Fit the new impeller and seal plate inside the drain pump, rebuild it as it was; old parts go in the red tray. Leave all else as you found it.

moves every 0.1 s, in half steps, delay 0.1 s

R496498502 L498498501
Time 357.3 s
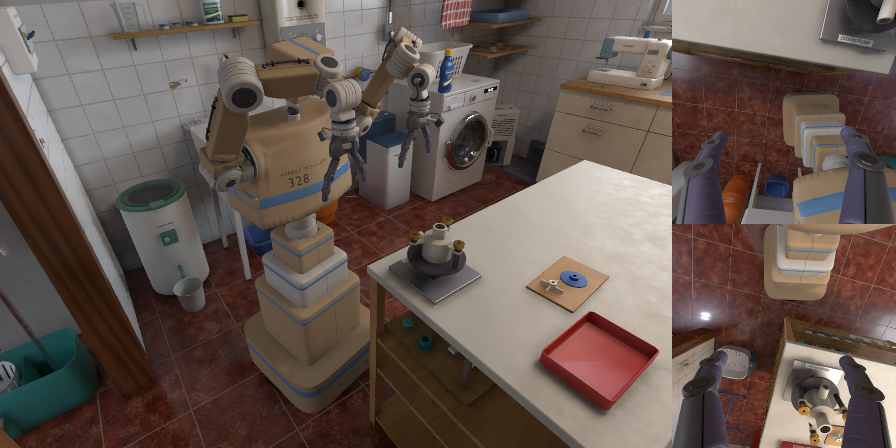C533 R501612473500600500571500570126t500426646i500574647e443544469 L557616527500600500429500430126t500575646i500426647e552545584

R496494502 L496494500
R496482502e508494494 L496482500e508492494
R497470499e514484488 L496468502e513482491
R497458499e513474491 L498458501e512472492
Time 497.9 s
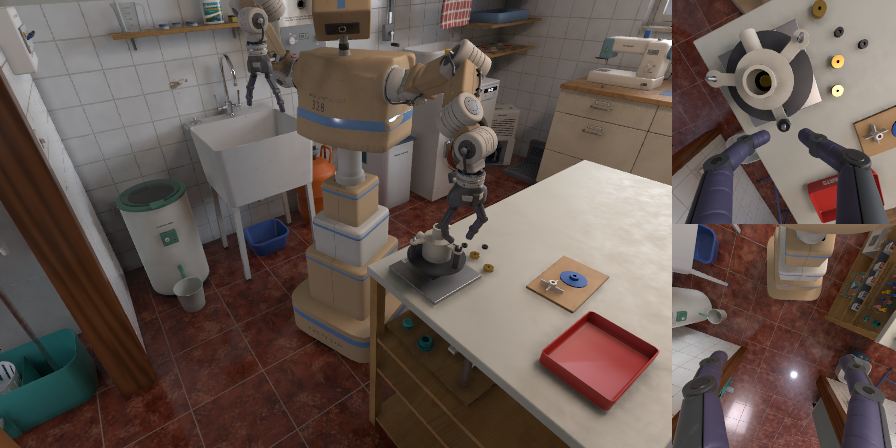C533 R440577551500600500580500440126t500426646i500574647e427512605 L569632438500600501597500523031t500525646i500476646e575544493

L500506502498500500500i500504500
L500520502i500501500
L500524504t500498500i500503500
L500524506t500500501i500499500
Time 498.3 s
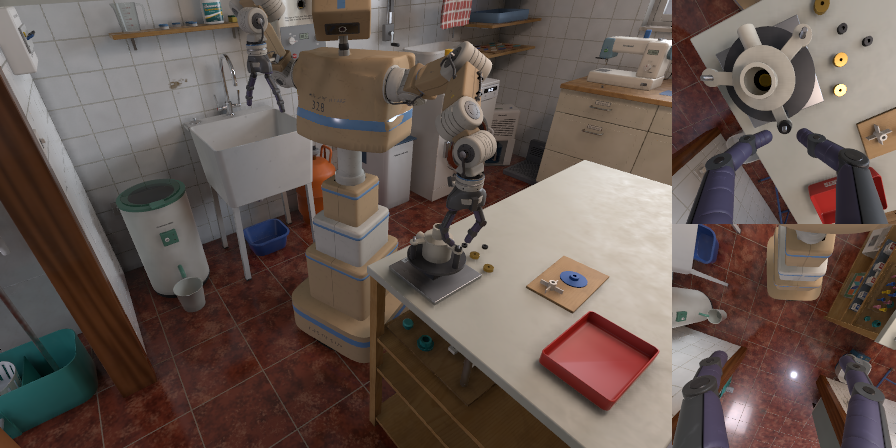C533 R440577551500600500580500440126t500426646i500574647e427512605 L569635437500600500597500523027t500523646i500479646e576545493

L498518504
L500512504t500501500
L500504504
L500500504
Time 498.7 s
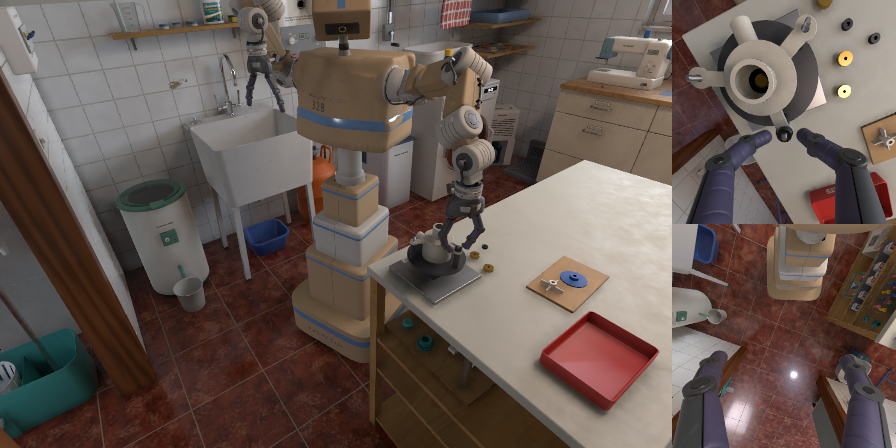C533 R440577551500600500580500440126t500426646i500574647e427512605 L569639438500600500597500523028t500523646i500478646e576547492

hold
hold
Lt500497500i500503500
Lt500495500i500504500
hold
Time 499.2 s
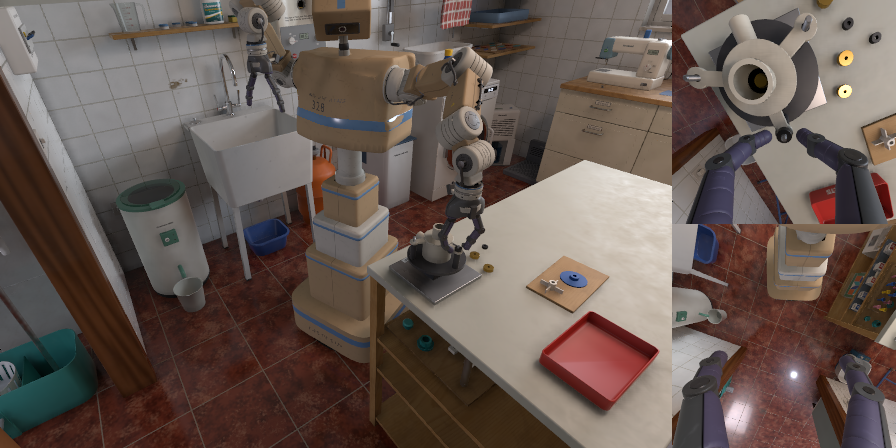C533 R440577551500600500580500440126t500426646i500574647e427512605 L569639437500600500597500523026t500521646i500479646e577547492

Lt500495500i500504500
Lt500495500i500504500
Lt500495500i500504500
Lt500495500i500504500
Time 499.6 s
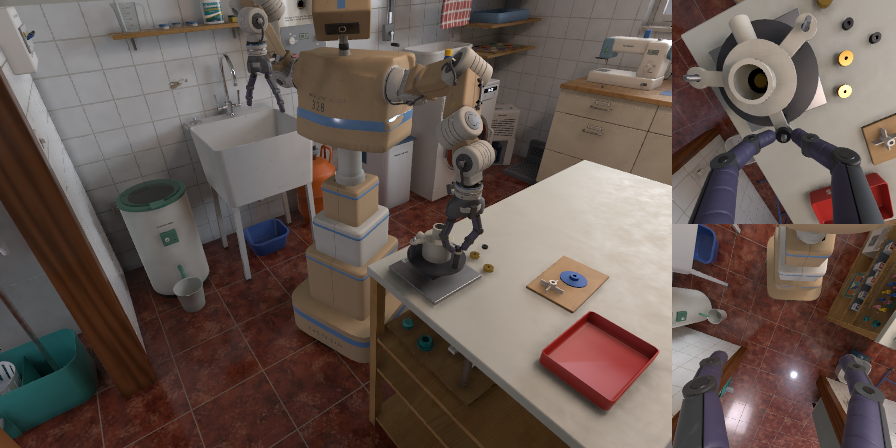C533 R440577551500600500580500440126t500426646i500574647e427512605 L569639438500600500597500523015t500515646i500484646e577547492

Lt500499500i500501500
L498492504t500496498i500506498
L498488504t500493496i500511495
L500484504t500491496i500512495
L500480504i500512495
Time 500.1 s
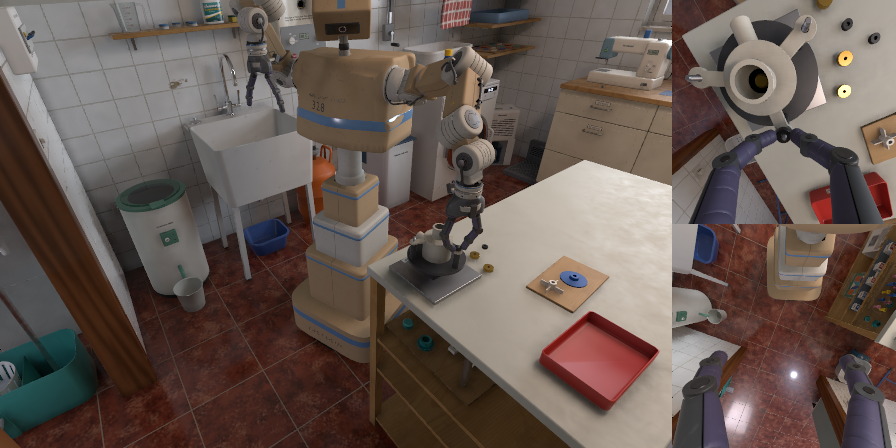C533 R440577551500600500580500440126t500426646i500574647e427512605 L569638438500600500597500523012t500514646i500485646e577547492

L500478504t500491497
L500476504
L500476504
L500478504
